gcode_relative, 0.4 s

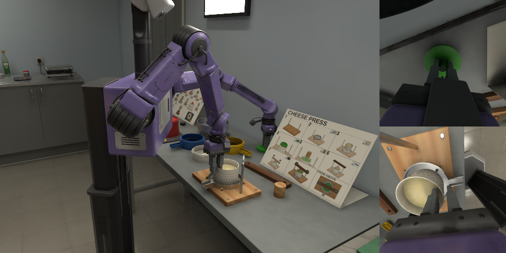R 335 5 92, 1 0 -100, -81 -59 -1, 22. L 590 437 33, 0 0 -100, 11 -99 0, 21. Base. Camera 354 -1029 620, -12 94 -32, 99 13 1

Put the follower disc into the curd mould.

T1 G91 G1 X0.7 Y-0.4 Z13.4
T2 G91 G1 X-21.9 Y-42.6 Z68.8 A0.0 B-0.1 C-2.5 S0.4
